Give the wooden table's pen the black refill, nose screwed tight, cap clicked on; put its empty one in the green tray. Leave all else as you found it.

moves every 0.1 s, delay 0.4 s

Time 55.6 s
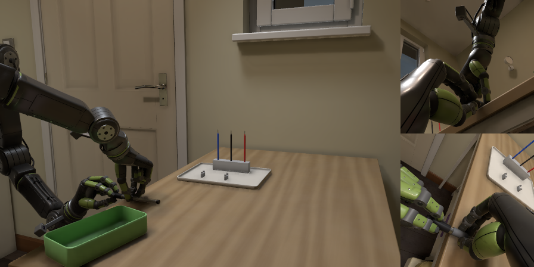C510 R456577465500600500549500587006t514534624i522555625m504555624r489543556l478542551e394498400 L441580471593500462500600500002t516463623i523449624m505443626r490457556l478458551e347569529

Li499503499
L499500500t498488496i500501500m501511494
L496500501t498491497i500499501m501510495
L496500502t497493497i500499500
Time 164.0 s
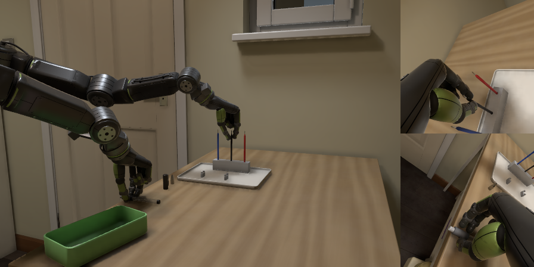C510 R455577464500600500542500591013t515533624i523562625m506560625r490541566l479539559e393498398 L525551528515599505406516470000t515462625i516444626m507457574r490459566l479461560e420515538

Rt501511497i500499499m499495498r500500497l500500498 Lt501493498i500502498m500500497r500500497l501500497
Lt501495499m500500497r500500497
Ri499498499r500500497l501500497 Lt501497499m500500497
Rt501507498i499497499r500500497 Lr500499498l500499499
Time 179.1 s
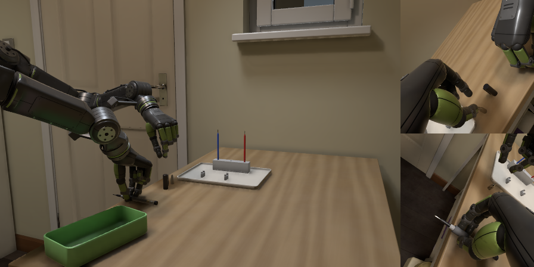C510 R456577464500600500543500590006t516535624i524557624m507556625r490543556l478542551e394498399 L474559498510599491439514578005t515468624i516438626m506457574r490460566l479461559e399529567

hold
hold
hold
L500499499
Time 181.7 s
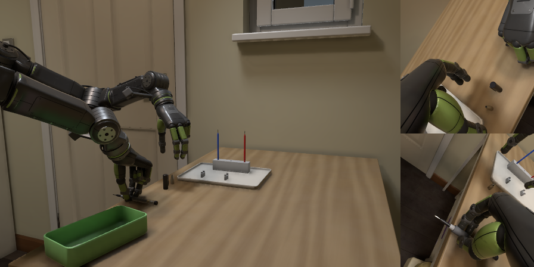C510 R456577464500600500543500590006t516535624i524557624m507556625r490543556l478542551e394498399 L479558498500600500442500581075t515498625i524410625m506407625r490460566l479461559e407526559

L500507499t500491500i500505500m500511500
L500507499t500491500i500504500m500505500
L500507500t500497500i500502500m500504500
L500507500t500497500
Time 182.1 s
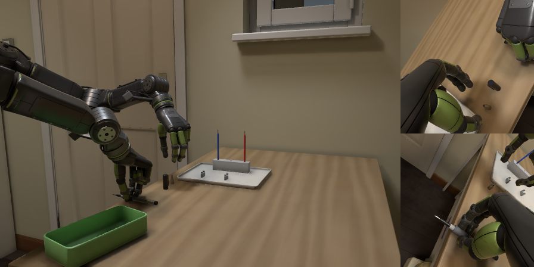C510 R456577464500600500543500590006t516535624i524557624m507556625r490543556l478542551e394498399 L479561498500600500442500581040t515482625i524428626m506426625r490460566l479461559e406527559

L499507500t500497499i500503499m500503499
L499507499t500498500i500501500m500501500
L500506499
L500505500i500499500m500499500
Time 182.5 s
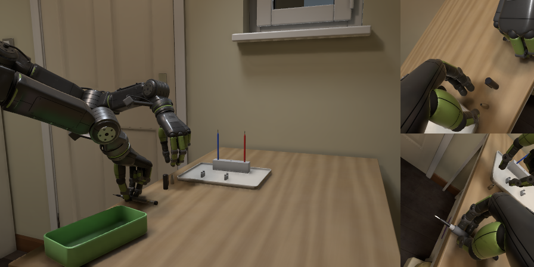C510 R456577464500600500543500590006t516535624i524557624m507556625r490543556l478542551e394498399 L479564498500600500442500581029t515476625i524432626m506432625r490460566l479461559e406528559

L500504500
L500502500
L500501499
hold
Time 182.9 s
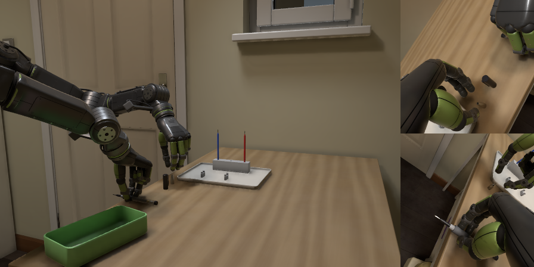C510 R456577464500600500543500590006t516535624i524557624m507556625r490543556l478542551e394498399 L479568498500600500442500581026t515474625i524433625m506433625r490460566l479461559e405529559

hold
hold
L499504501
L498509501t500499499
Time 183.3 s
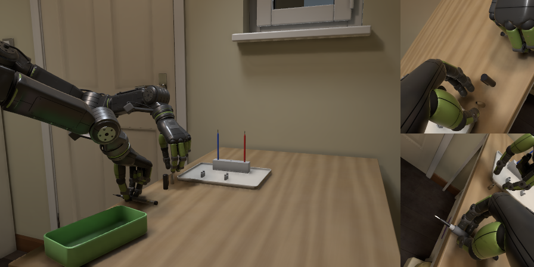C510 R456577464500600500543500590006t516535624i524557624m507556625r490543556l478542551e394498399 L479569498500600500442500581026t515474625i524433625m506433625r490460566l479461559e405530558

L498511501t500494499i500501500m500502500r500500499
L499511500t500498500i500502500r500500501
L500512500t500497500i500501500m500501500r500500499
L500512499t500501500i500502500m500501500r500500501
L499510499t500497500i500501500m500502500r500500499
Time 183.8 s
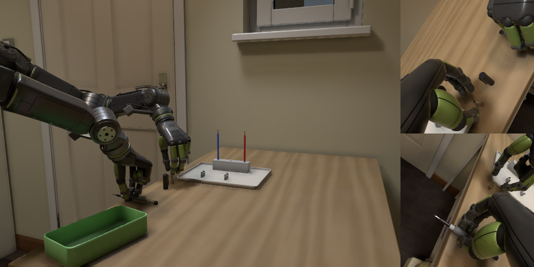C510 R456577464500600500543500590006t516535624i524557624m507556625r490543556l478542551e394498399 L479571499500600500442500581026t515473624i524433625m506433625r490460566l479461559e404530559

L499508500t500501500i500499500m500499500r500500501
L500504500t500497500i500501500m500501500r500500499
L500501499t500502500i500501500m500500501r500500501
Li500501500
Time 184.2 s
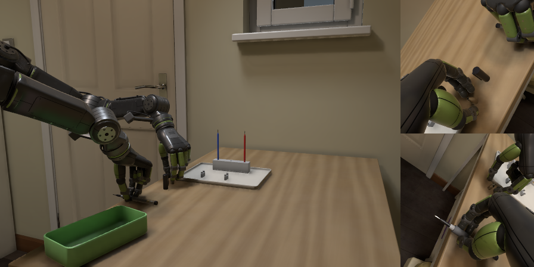C510 R456577464500600500543500590006t516535624i524557624m507556625r490543556l478542551e394498399 L479576499500600500442500581021t515470624i524434625m506434625r490460566l479461559e404532558

Lt500503500
hold
L500499500t500502501m500499500
L500498500t500498501i500504501m500505500
Lt500496501
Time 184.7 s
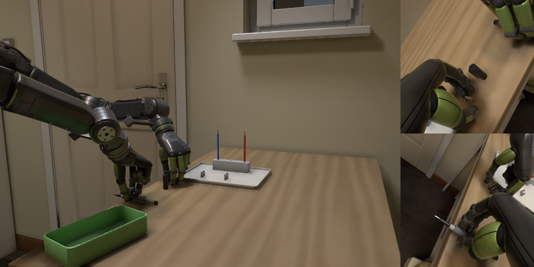C510 R456577464500600500543500590006t516535624i524557624m507556625r490543556l478542551e394499399 L479578499501600500441500581020t515470624i524436625m506436626r490460566l479461559e403533558

Lt500494500i500505500m500506500
Lt500494500i500507500m500506500
Lt500494500i500507500m500506500
Lt500494500i500506500m500506500
Li500506499m500505499
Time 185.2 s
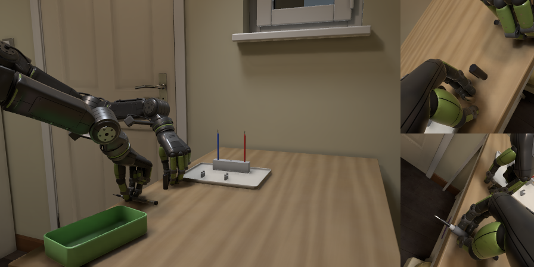C510 R456577464500600500543500590006t516535624i524557624m507556625r490543556l478542551e394498399 L479578499500600500442500581015t515469625i524439626m506440626r490460567l479461559e403533557

L499499499t500494497i499504498m500502498r500500499
Lt500493497m500502498r500500497l500500498
hold
Lr500500497l501500497
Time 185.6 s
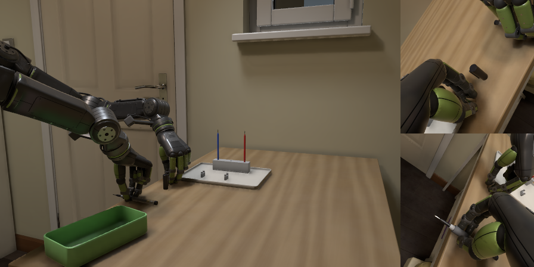C510 R456577464500600500543500590006t516535624i524557624m507556625r490543556l478542551e394498399 L479578499500600500442500581004t515464625i524445626m506446626r490460567l479461559e403533558

L500499500t501494498r500500497
Lr500500497l501499498
hold
hold
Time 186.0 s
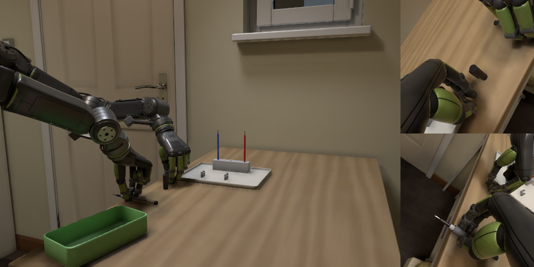C510 R456577464500600500543500590006t516535624i524557624m507556625r490543556l478542551e394498399 L479578499500600500442500581003t515463624i524445626m506446625r490460564l479461557e403533558

Lr500499498l500499498
hold
hold
L500494499
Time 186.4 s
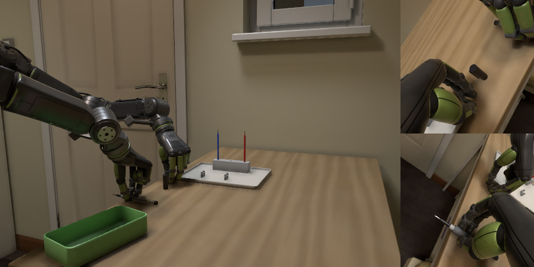C510 R456577464500600500543500590006t516535624i524557624m507556625r490543556l478542551e394498399 L479578499500600500442500581002t515463624i524445626m506446625r490460560l479459554e403533558

L499486500
L499477500
L497472500499499499500
L489473501495498495500
L480478502491497490500
L470488503487495486500
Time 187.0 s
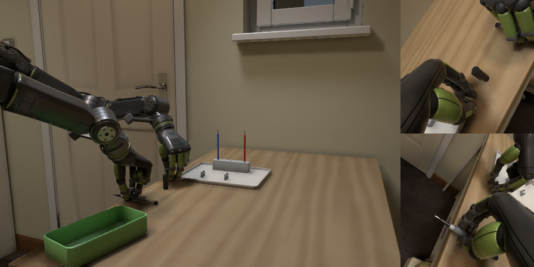C510 R456577464500600500543500590006t516535624i524557624m507556625r490543556l478542551e394498399 L479575499501600500442500581002t515463624i524445626m506446625r490459559l479459553e404532558

L464496503484494483500
L462500503483494482500
L461501503483494481500e445503532
L462501501484495482500
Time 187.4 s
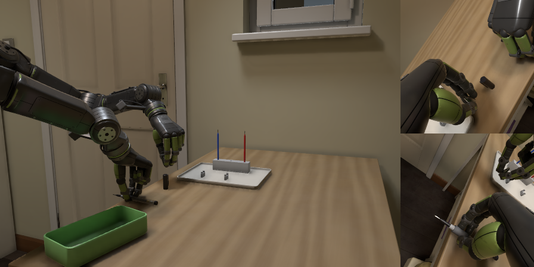C510 R456577464500600500543500590006t516535624i524557624m507556625r490543556l478542551e394498399 L475564499509599493440511579002t515463624i524445626m506446625r490459559l479459553e399531566

L464502500485495482500
L467505499484494482500
L468508497484494482500
L472512492484494481500
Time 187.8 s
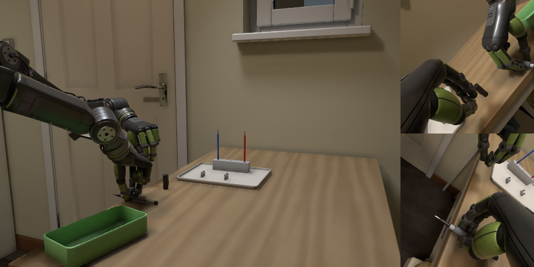C510 R456577464500600500543500590006t516535624i524557624m507556625r490543556l478542551e394499399 L459563499536589472441545567002t515463624i524445626m506446625r490459559l479459553e376533582

L477517486484494481500
L482521479484494481500
L486525473484494481500
L489527469484494482500
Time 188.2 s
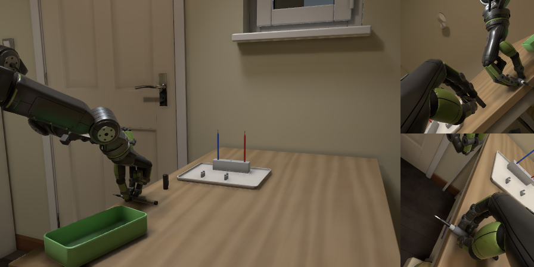C510 R456577464500600500543500590006t516536624i524557624m507556625r490543556l478542551e394499399 L445563498560567456453574549002t515463624i524445626m506446625r490459559l479459553e349546579

L491527467484495482500
L495523470486496484500
L499518475489497487500
L503511482493498492500
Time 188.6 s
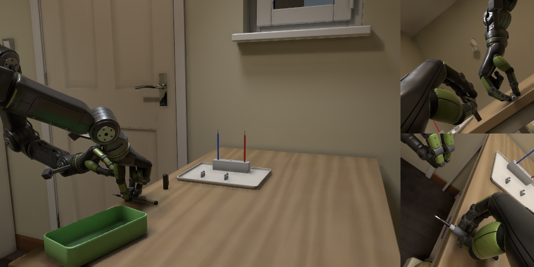C510 R456577464500600500543500590006t516536624i524557624m507556625r490543556l478542551e394499399 L437570490579534449475594524002t515463624i524445626m506446625r490459559l479459553e335558562

L508504490
L507500496
hold
L501500500
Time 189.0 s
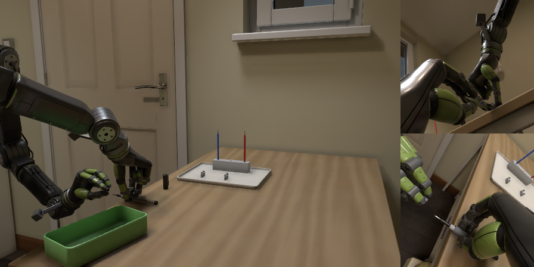C510 R456577464500600500543500590006t516536624i524557624m507556625r490543556l478542551e394499399 L434579477587503451498600502002t515463624i524445626m506446625r490459559l479459553e341567540

hold
hold
hold
hold
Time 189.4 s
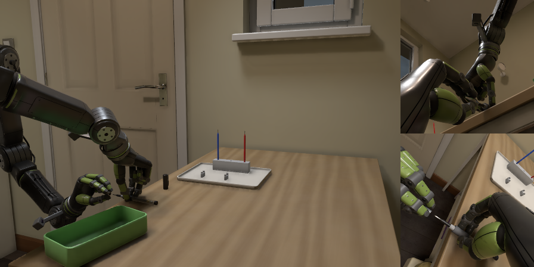C510 R456577464500600500543500590006t516536624i524557624m507556625r490543556l478542551e394499399 L437580475588500452500600499002t515463624i524445626m506446625r490459559l479459553e344568536

L501501501
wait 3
L504499498
L507499497m500503498r500499499
L509500495
L510500494
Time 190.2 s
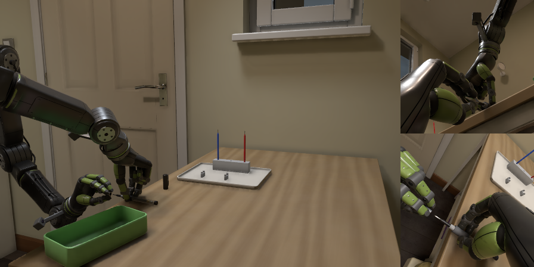C510 R456577464500600500543500590006t516536624i524557624m507556625r490543556l478542551e394499399 L437581475588500452500600500002t515463624i524445626m506446625r490459559l479459553e345568536

L511499494
L510500494
L509500495
L508500496
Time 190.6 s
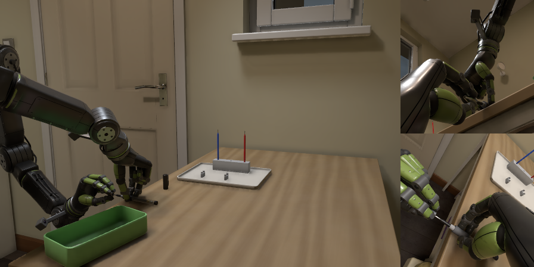C510 R456577464500600500543500590006t516536624i524557624m507556625r490543556l478542551e394499399 L439580474588500452500600500002t515463624i524445626m506446625r490459559l479459553e347569535

hold
hold
L500500500
hold
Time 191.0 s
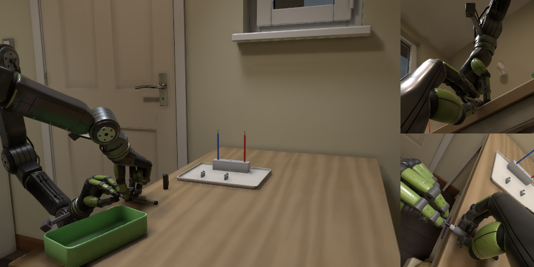C510 R456577464500600500543500590006t516536624i524557624m507556625r490543556l478542551e394499399 L444580471588500452500600500002t515463624i524445626m506446625r490459559l479459553e351569532

hold
L501500499
L502500499
L503500499
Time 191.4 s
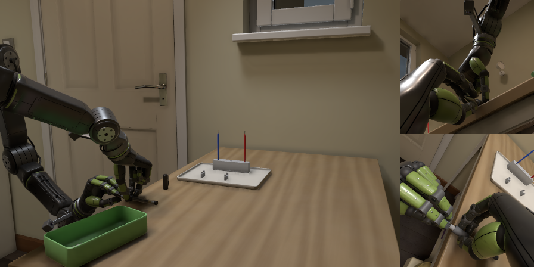C510 R456577464500600500543500590006t516536624i524557624m507556625r490543556l478542551e394499399 L445580471588500452500600500002t515463624i524445626m506446625r490459559l479459553e352569532

L503500499
L502499499
L501499499
hold
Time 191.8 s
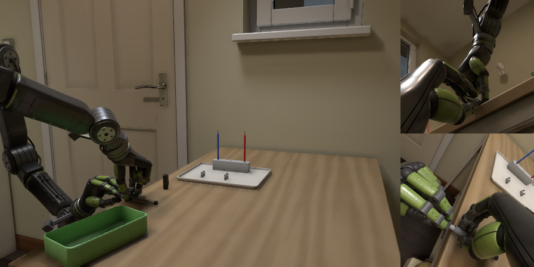C510 R456577464500600500543500590006t516536624i524557624m507556625r490543556l478542551e394499399 L445580471588500452500600500002t515463624i524445626m506446625r490459559l479459553e352569531

hold
L501500499
L502500499
L502500499
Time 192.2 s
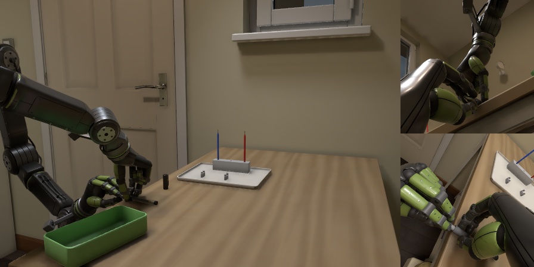C510 R456577464500600500543500590006t516536624i524557624m507556625r490543556l478542551e394499399 L446580470588500452500600500002t515463624i524445626m506446625r490459559l479459553e352569531

L502500499
hold
hold
hold
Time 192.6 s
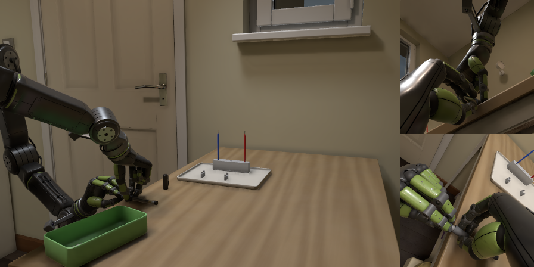C510 R456577464500600500543500590006t516536624i524557624m507556625r490543556l478542551e394499399 L446580470588500452500600500002t515463624i524445626m506446625r490459559l479459553e353569531

L501500500515500492500
L501500500529500484500
L501500501534500482500
L501499501534500482500m500502500
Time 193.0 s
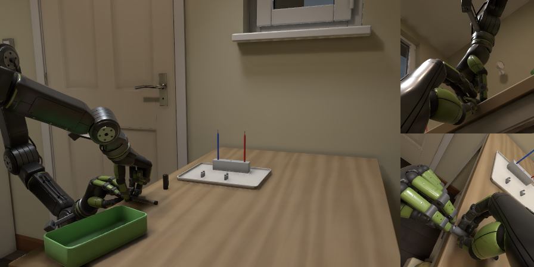C510 R456577464500600500543500590006t516536624i524557624m507556625r490543556l478542551e394499399 L447580470588500452500600500002t515463624i524445626m506446625r490459559l479459553e353569530

L501499501534500482500
L501500501534500482500
L501500501535500482500
L501499501535500482500
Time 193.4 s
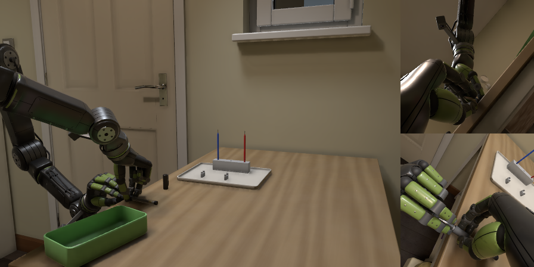C510 R456577464500600500543500590006t516536624i524557624m507556625r490543556l478542551e394499399 L447580470588500452521589539002t516463624i524445626m506447624r490459559l479459553e356567538

L501499501534500482500
L502499501531500483500
L502500501520500490500
hold
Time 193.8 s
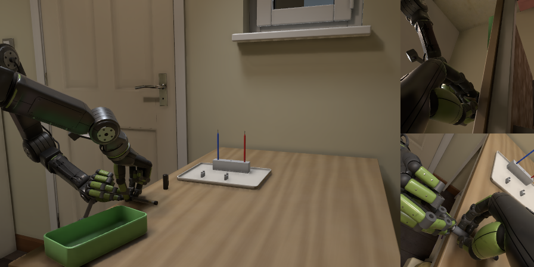C510 R456577464500600500543500590006t516536624i524557624m507556625r490543556l478542551e394499399 L447580470588500452543542580002t516462624i524444626m506447625r490459559l479459553e360562554

L501500501501500500500t499496499i499506498
hold
L501500501502500499500
L502500500514500493500
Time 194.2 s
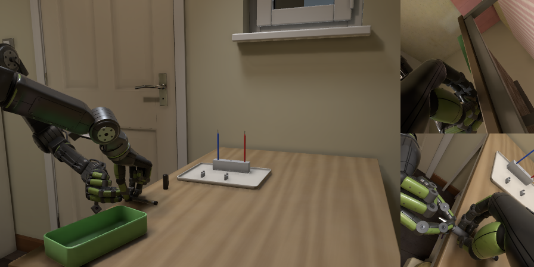C510 R456577464500600500543500590006t516536624i524557624m507556625r490543556l478542551e394499399 L447580470588500452548509587002t516462624i524443626m506447625r490459559l479459553e364557561

L501500499527500487500
L501499499530499484500
L501499498528500485500
L500498497527500486500e550457515
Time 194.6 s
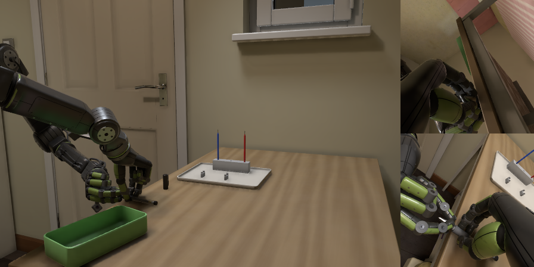C510 R456577464500600500543500590006t516536624i524557624m507556625r490543556l478542551e394499399 L447580470588500452548504587002t515462624i525444626m507447625r490459559l479459553e364557562

L500498498528500485500e549458506
L501499499528500485500e540467497
L500499499530500485500
L500499498534500483500e533481483
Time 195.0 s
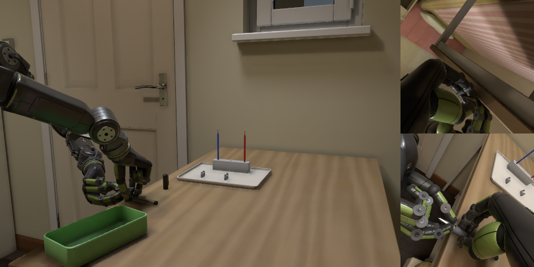C510 R456577464500600500543500590006t516535624i524557624m507556625r490543556l478542551e394499399 L447580470588500452541451577002t515462624i524445626m506448625r490459559l479459553e383541572

L500499498535500482500
L499499498532499483500
L500499498520499490500
L500499498
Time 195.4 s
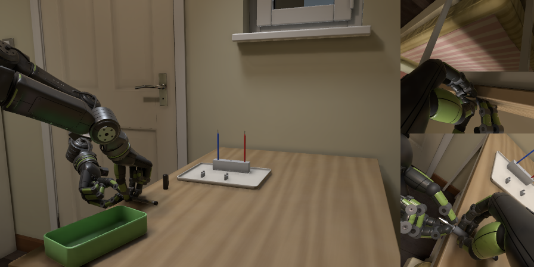C510 R456577464500600500543500590006t516535624i524557624m507556625r490543556l478542551e394499399 L447580470588499452527418550001t515462624i525444626m507447625r490459559l479459553e395531570

hold
hold
L500499499514500492500
L500500499529500484500t501496499m500500499
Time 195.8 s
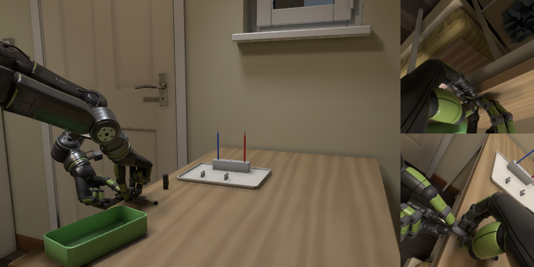C510 R456577464500600500543500590006t516536624i524557624m507556625r490543556l478542551e394499399 L447580470588500452509402515001t515462624i525444626m507447625r490459559l479459553e404528562

L500500499534499481500
L500499499534499481500i498507498
L500499500534499481500e511506464
L500500500534499482500
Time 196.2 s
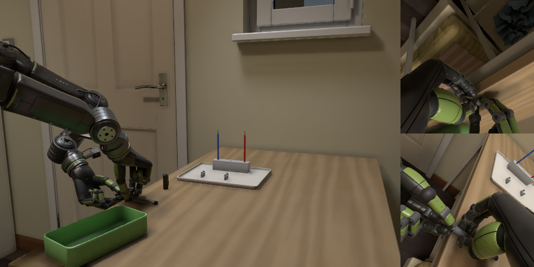C510 R456577464500600500543500590006t516535624i524557624m507556625r490543556l478542551e394499399 L447580470588500452500400501001t515462624i525444626m507447625r490459559l479459553e405529560

L500500500534499481500
L500500500534499481500
L500500500534499481500
L500500501532499483500
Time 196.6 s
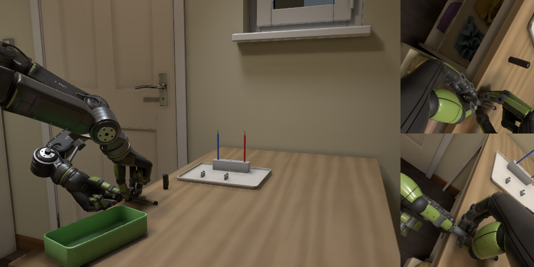C510 R456577464500600500543500590006t516535624i524557624m507556625r490543556l478542551e394499399 L447581470588500452471421447002t515462624i524445626m506446624r490459559l479459553e411533541

L500500501519499489500
L500499500506499496500
hold
hold
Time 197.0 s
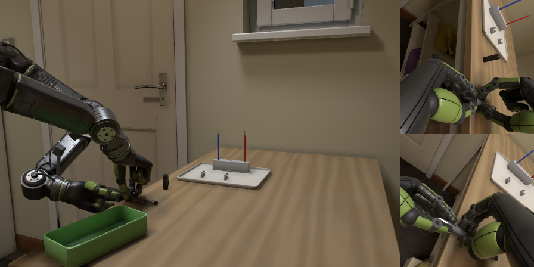C510 R456577464500600500543500590006t516536624i524557624m507556625r490543556l478542551e394499399 L447581470587500451455462419002t515462624i524445626m506446624r490459559l479459553e411535531

L498500501t502494498i499505498
L497500502
hold
hold
hold
